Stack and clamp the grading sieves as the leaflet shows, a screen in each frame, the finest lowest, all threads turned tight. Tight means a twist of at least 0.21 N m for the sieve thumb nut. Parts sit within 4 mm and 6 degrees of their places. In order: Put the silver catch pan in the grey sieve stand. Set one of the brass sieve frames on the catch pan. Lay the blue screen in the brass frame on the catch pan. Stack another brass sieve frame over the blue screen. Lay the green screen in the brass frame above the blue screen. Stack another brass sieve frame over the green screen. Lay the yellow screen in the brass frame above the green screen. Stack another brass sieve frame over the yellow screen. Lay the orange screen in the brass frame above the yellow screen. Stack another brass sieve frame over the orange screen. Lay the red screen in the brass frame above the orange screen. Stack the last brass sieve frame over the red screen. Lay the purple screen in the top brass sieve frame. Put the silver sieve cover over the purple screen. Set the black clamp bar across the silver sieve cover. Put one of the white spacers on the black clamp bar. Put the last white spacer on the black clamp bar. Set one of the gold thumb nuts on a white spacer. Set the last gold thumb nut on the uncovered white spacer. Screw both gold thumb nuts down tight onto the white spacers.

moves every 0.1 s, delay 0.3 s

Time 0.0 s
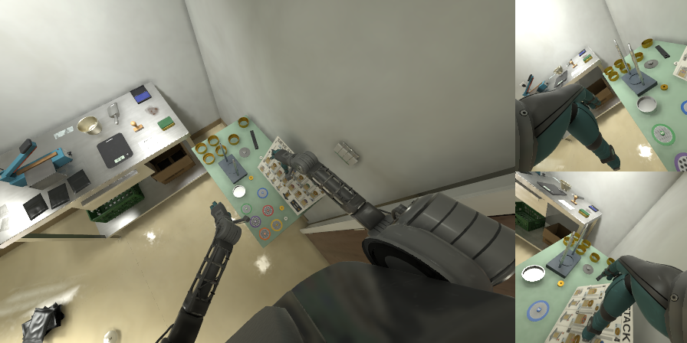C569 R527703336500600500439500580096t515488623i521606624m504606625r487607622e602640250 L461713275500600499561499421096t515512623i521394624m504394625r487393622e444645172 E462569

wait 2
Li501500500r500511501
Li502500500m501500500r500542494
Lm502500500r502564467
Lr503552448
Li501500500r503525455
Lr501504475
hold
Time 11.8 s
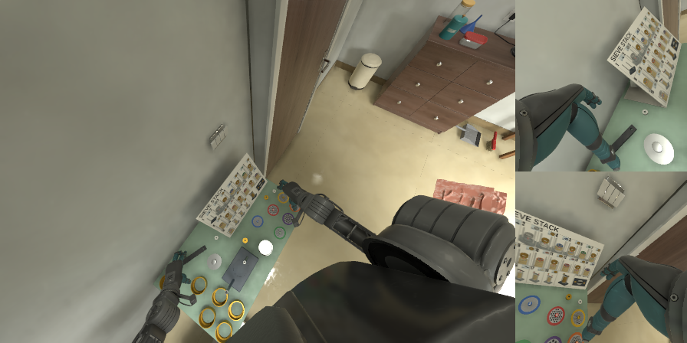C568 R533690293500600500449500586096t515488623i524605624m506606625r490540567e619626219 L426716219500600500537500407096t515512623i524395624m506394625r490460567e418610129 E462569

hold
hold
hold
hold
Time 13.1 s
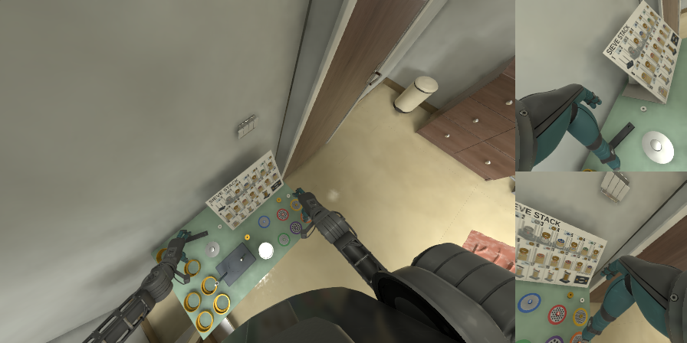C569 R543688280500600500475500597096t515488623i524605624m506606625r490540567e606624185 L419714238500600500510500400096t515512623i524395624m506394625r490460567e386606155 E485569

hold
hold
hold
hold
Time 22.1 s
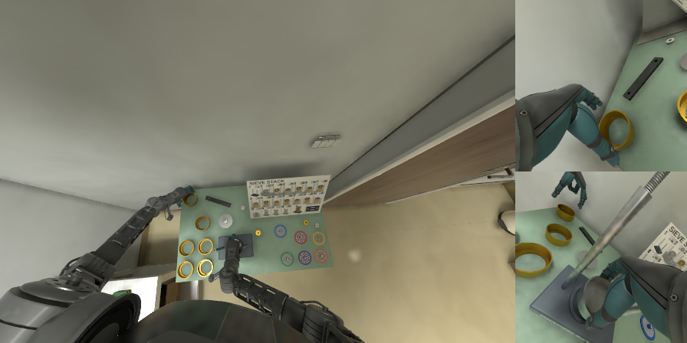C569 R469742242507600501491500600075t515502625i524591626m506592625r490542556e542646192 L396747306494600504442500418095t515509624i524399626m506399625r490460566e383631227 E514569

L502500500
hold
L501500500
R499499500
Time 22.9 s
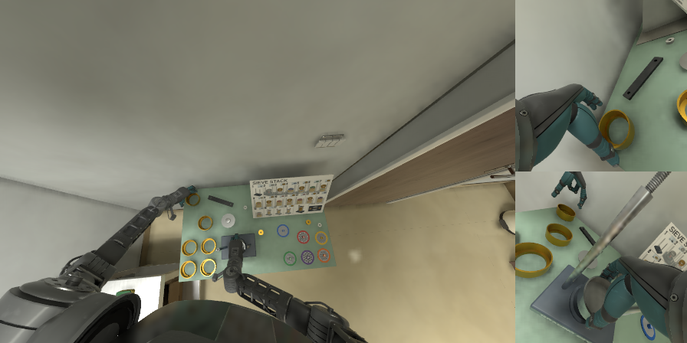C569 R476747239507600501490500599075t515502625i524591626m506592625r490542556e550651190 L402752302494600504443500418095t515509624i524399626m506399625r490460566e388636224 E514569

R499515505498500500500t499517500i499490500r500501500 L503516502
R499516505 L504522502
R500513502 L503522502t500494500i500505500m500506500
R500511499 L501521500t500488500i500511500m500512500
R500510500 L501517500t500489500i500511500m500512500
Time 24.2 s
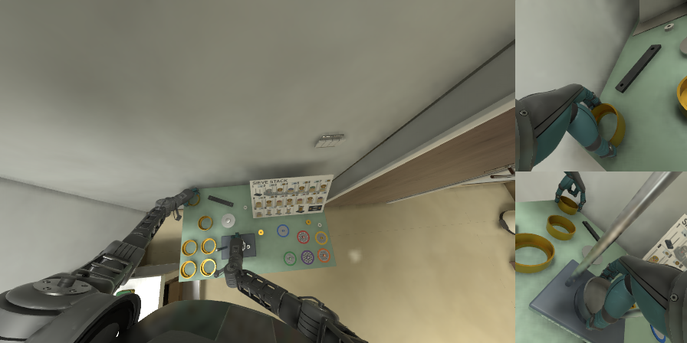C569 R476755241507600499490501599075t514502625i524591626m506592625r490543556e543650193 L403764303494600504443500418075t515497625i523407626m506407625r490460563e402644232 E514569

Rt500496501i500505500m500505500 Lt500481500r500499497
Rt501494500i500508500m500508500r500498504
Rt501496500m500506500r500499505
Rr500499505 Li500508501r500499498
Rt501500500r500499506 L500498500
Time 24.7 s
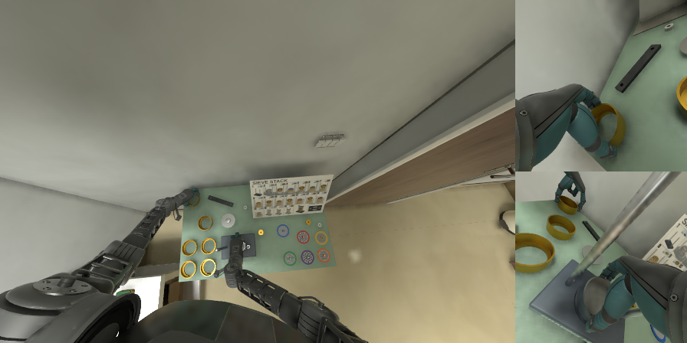C569 R476755241507600499490502599084t513497625i524595626m506596625r490543556e543650193 L403764303494600504443500418075t515498625i523408626m506408625r490459558e402644232 E514569

Rt501500500 L500491500
R500498500r500499504 L500484498r499499499
R499490500 L502481489500498500500
R500482499 L506483479500496500500
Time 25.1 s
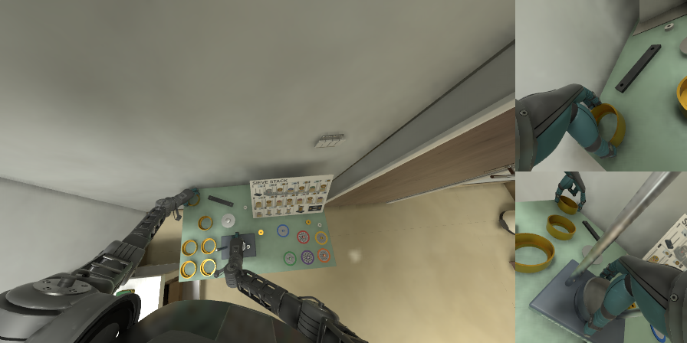C569 R476755241507600499490502599091t515494625i524600626m506601625r490541563e543650193 L403763303494600504443500418075t515498625i524408626m506408625r490458556e401643231 E514569

R501481496 L509486473500495500500
R500484494500499500500 L509489473500495500500
R499487493 L509490475500494500500
R500487491501498500500t500504500i500494500m500494500 L510491474500494499500
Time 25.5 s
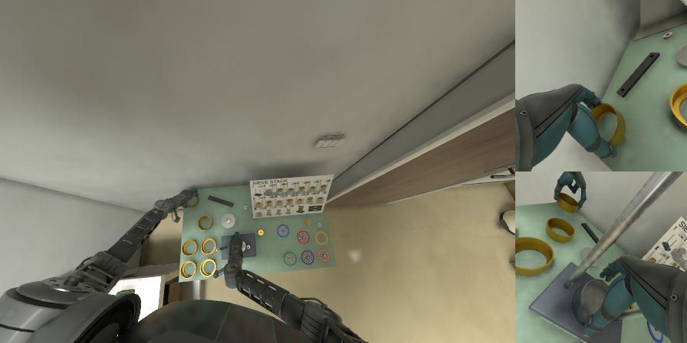C569 R476751240507600499490502599092t515494625i524600626m506601625r490540566e548651191 L405756297494600504446500416075t515498625i524408626m506408625r489457556e389637220 E514569

R500486482502497500500t500510500i500488500m500488500e514500490 L511490467500494499500
R500484471503496500500t500510499m500488500e517500486 L513489458500492499500
R508488462503495500500t500509499i500490499m500488500 L514489451500491500500
R520495460503495500500t500510500i500489500m500488501 L518490446499491500500
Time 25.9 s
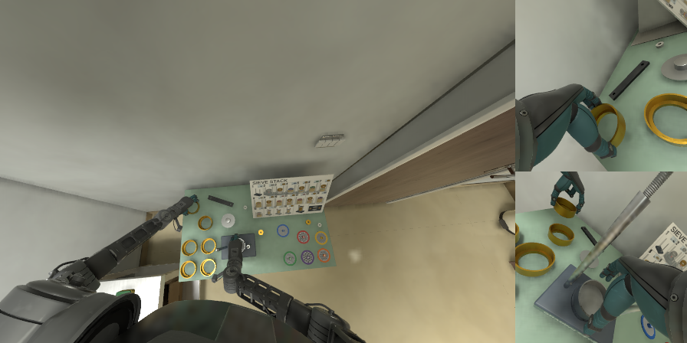C569 R476745237507600500488501599086t515496625i524597626m506598625r490540566e552651187 L408752287494600504453500412075t515498625i524408626m506408625r489457556e378627220 E514569

R533503462502495500500t500512500i500488500m500488500 L521491446499492500500
R540509467502495501500t500512500i500488500m500488500 L523492446500492500500e499495475
R546512478502496501500t500510500i500488500m500487500 L524493447500493500500e503499474
R551513492502498500500t500510500i500490500m500493500 L526494447500494500500e506501473
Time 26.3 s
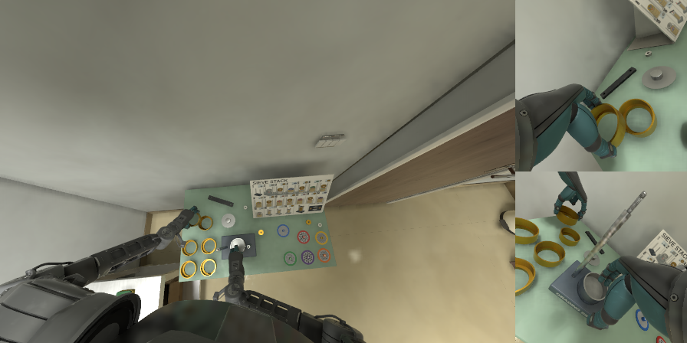C569 R481741222507600505481497598058t515509624i524582625m506582626r490540566e564650179 L415748266494600502465500406075t515498625i524408626m506408625r489457556e372621214 E514569

R550512509502500500500t500509500i500495500m500495500 L527496448500495500500e510503472
R547511522t500501500 L528497448500495500500e513505472
R543508533501502501500t500506498i499495499m500493498r500500499 L530498449500496500500
R539507539501503501500t500503499i500498499m500498499r501500500e522495516 L531498450500496500500t499481500r500499500
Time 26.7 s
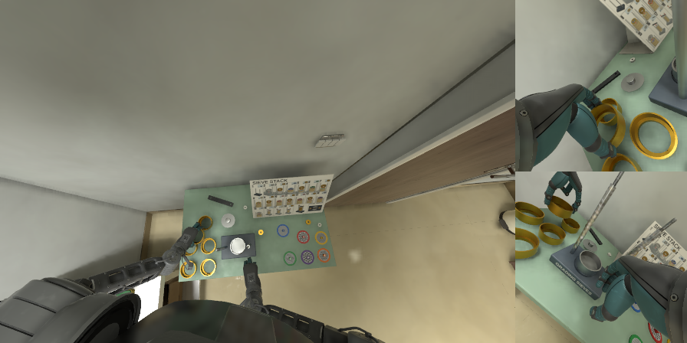C569 R497745215506600507477495597034t515520625i524569625m506569626r490540566e576647177 L423745247493600502473500404075t515498625i524408626m506408625r489457556e373621206 E514569

R536506541501504500500t501511498i500495499m500496499r500500498e517495518 L533498451500496500500
R536506543501504500500t500500501i500501500m500501500r500500501e514496518 L537498454500495500500
R535506544501504500500t500506499i500497500m500497499r500500499e511496517 L543498463500494500500
R534507544501504500500t499496501i500503501m500503501r500500501e508497517 L550497472500494500500
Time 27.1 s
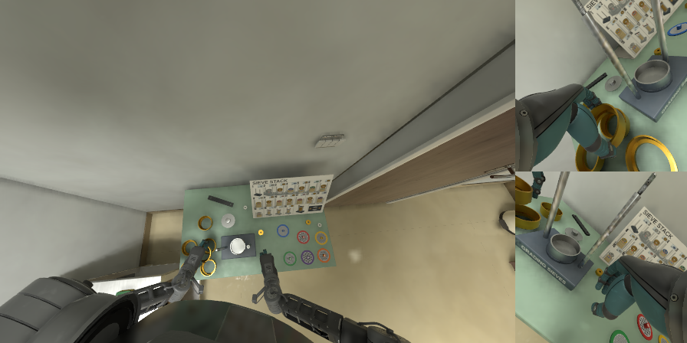C569 R517749228505600508480493598022t515527623i523565625m506564624r490540565e588644184 L437744224493600501480500402075t515498625i524408626m506408625r489457556e381624191 E514569

R530507544501504500500r500500501e505498518 L553496488500493500500
R528507542501504500500m500503501e503499518 L554495505499493500500
R523506535501504500500 L550495523499492500500
R516505526 L543496537500492500500
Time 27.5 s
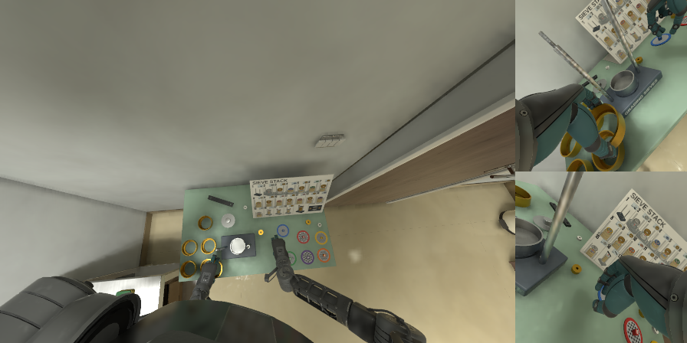C569 R531752246506599509485492599019t515530623i523564625m506564624r490540565e592643191 L456742210493600501488500401075t514498625i524408626m506408625r489457556e395629182 E514569

R508503514500502500500 L530498545500491500500
R503501507 L516499551500491500500
L503499546500492500500
L497500534500494500500t501482500i499508501m501510500
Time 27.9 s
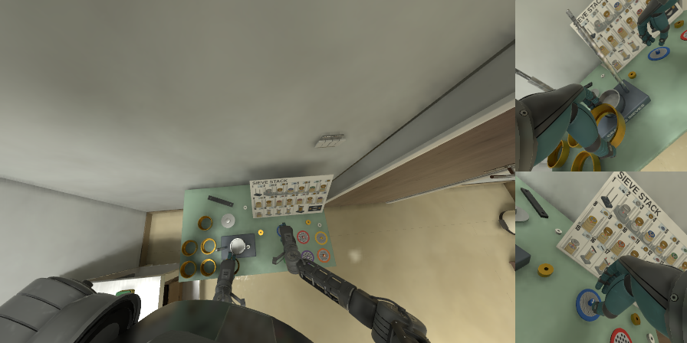C569 R539754259506599510490491599024t515527624i523566625m506566625r490540566e592643195 L475741220493600500499500400075t514498625i524408626m506408625r489457556e409636181 E514569

L496500518
L498500508501499499500
hold
hold
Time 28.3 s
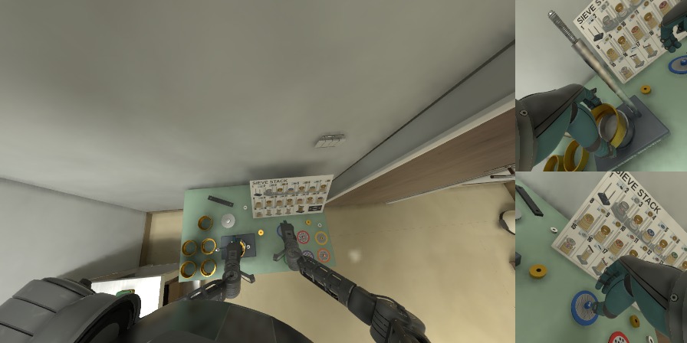C569 R540754260506599510491491599024t515527624i523566625m506566625r490540566e591643195 L476741237493600499510499400075t514498625i524408626m506408625r489457556e413639185 E514569

R501501500 L500501500
R502507499 L501507500501500501500
R502514499 L502513500
R501519499 L502514499501500501500
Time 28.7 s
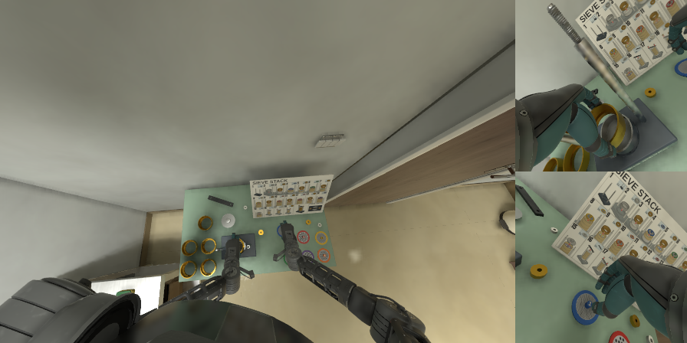C569 R540754260506599510491491599024t515527624i523566625m506566625r490540566e591643195 L476741238494600499510500400075t514498625i524408626m507408626r489457556e412639185 E514569

R501521500t500504500i500495500m500496500 L500512500t502482500m500511499
R500519500 L499511500
R500515500t500504500i500495500m500496500 L500510500
R500509500t500504500i500495500m500496500
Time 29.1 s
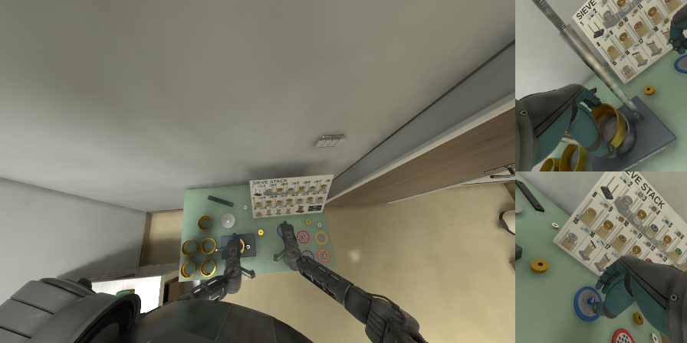C569 R540759260506599509490491599024t515527624i523566625m506566625r490540566e588644196 L476745238492600501510501400075t514498625i524408626m507408626r489457556e415641186 E514569

Ri500495500m500496500 L500502500
Rt500503500i500495500m500495500
Rt500504500i500499500m500501500
Rt500504500 Lt500486500i499506500m500508499
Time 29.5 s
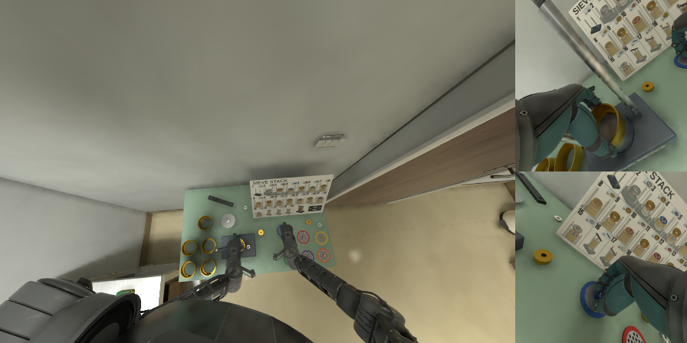C569 R540765260506599509490491599013t515532624i524560626m506561625r490540566e582646197 L477749238492600501510501400075t516498625i524408626m506408625r489457556e417642188 E514569

Rt500504500 Lt500495500i500502500m500503500
R500500500t501500500i500498499m500499500 Lt500501500i500499500m500499500
Rt501506498i499493498m500495498r500500499 Lt500503500i500496500m500496500
Rt502513495i498490497m500491497r500500497 Lt500505500i500495500m500495500
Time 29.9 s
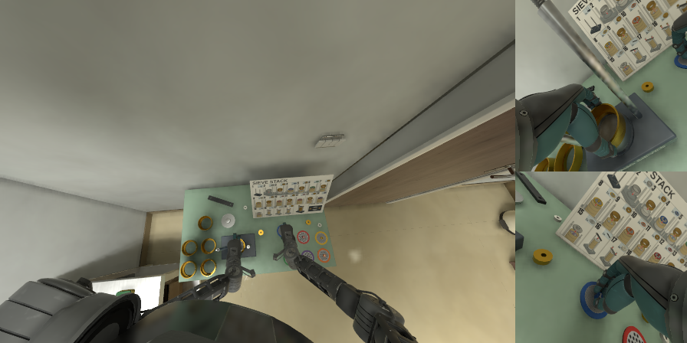C569 R540765260506599509490491599009t515535624i524558626m506561625r490540566e582646197 L476749238492600501510501400075t516498625i524408626m506408625r489457556e417642188 E514569

Rt502516494i498491497 Lt500506500i500494500m500492500r500502504
Rt501512496i499494498m500494498r500500497 Li500497500m500495500r501503506
Rr500500497 Li500498500r501502507
Lr500501506
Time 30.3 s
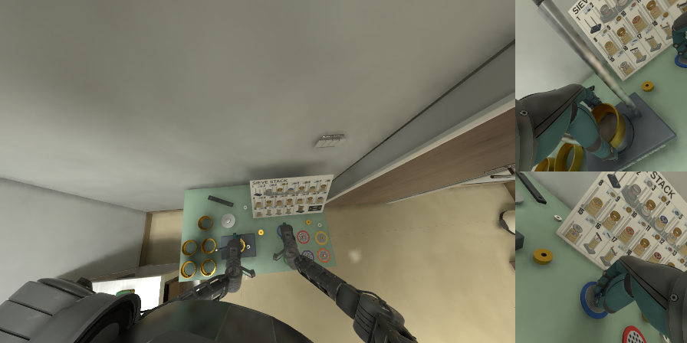C569 R540765260506599509490491599005t515537624i523556625m506559625r490540564e582646197 L476749238492600501510501400087t515504625i524402626m506402625r489457556e417642188 E514569

Rr500500497 Lr500500504
L500498500r500500503
Rr500501497 L500490500
R500499500 L500481499
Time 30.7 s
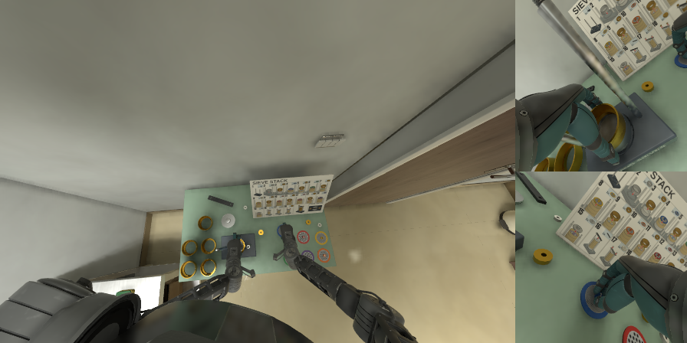C569 R540765260506599509490491599005t515537624i524555625m507559625r490540561e582646197 L476749238492600501510501400092t515506625i524400626m506400625r490459564e417642188 E514569

R500492500 L501477494e488493492
R499484499r500501498 L503477486500501500500t500502500i499499500m500499500
R494479492e518493493 L506478473500502500500
R487478484 L507479461500503500500
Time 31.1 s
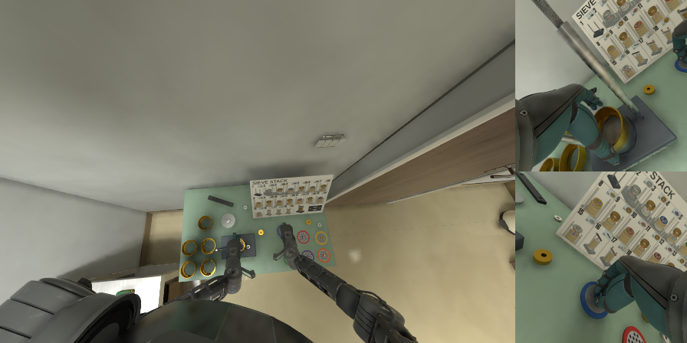C569 R540764260506599509490491599005t515537624i524555625m507559625r490541558e583646197 L476743237492600501510501400092t515506625i524400626m506400625r490459566e414640185 E514569

R478478473 L498485456500503500500m500499500
R471478466 L485492457500502500500
R466480462 L470499461499502500500
R465482462e495501483 L461505466499502500500
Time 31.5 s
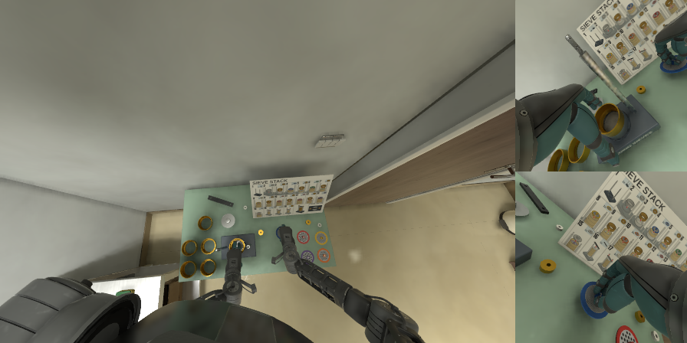C569 R536755254506599510490491599005t515537624i524555625m507559625r490542556e589644193 L478734223493600501506501400095t515508624i523399626m506399625r490459566e410635179 E514569

R464483463500499500500 L454510477500502500500
R461484465500498500500 L452512488500502500500
R460486465500498500500 L452513507500503500500
R457487467500497500500 L454513522500503500500
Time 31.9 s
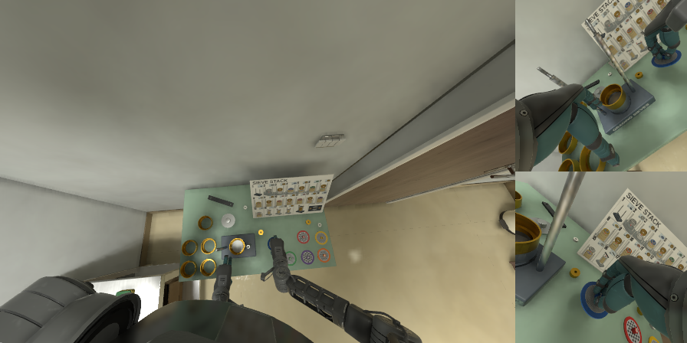C569 R523749241506599510490491599005t515537624i524555625m507559625r490542556e589644186 L466735211493600500504500400095t515508624i523399626m506398625r490459566e402629176 E514569

R456489470e477507490 L460512536500503500500e475497525
R453489476500498500500 L466510542500503500500e478499527
R450489487500498500500 L471509548500503500500
R449489496 L474509549
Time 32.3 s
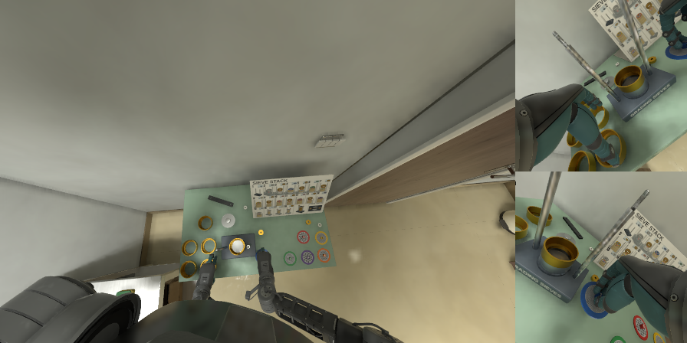C569 R504742225505599510487491599005t515537624i524555625m507559625r490542556e580646179 L445741216493600501500501400095t515508624i523399626m506398625r490459566e388625183 E514569

R452491510 L477509551500502500500
R458493523499501500500 L479509552
R471496535499502500500 L481509553
R484498539500503500500e480503521 L483510552500499500500
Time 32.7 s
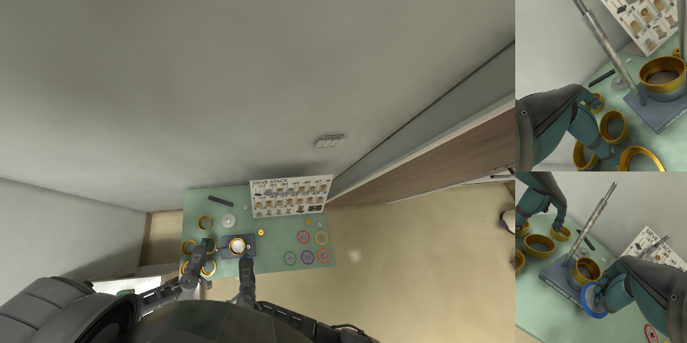C569 R484738222505599510485491598005t515537624i524555625m507559625r490542556e565650178 L434745235493600501496500400095t515508624i523399626m506398625r490459566e382626193 E514569

R497500533500503500500 L488510551500498500500
R502500524500503500500 L492509547499497500500e505512525
R503500512 L496507537500496500500e506510521
L499505525500497500500e506508514
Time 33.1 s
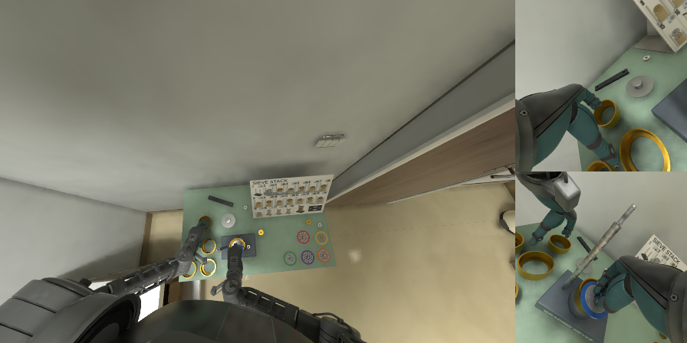C569 R476737237506599510489491599005t515537624i524555625m507559625r490542556e556651186 L427749257493600501497500400095t515508624i523399626m506398625r490459566e382629203 E514569

L501503511500498500500
R500501499 L500501504
hold
hold
